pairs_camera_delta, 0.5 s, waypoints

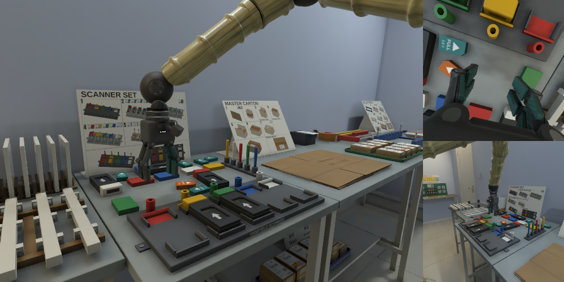R -148 87 696, -1 98 18, -78 10 -62, 72. Base. Camera 297, 2 -98 -19

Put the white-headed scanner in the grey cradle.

position x=-170 y=+3 z=+62 rotation rx=+0.9 ry=-1.1 rz=+0.5 | base forward=+0 left=+0 turn_left=+0.0
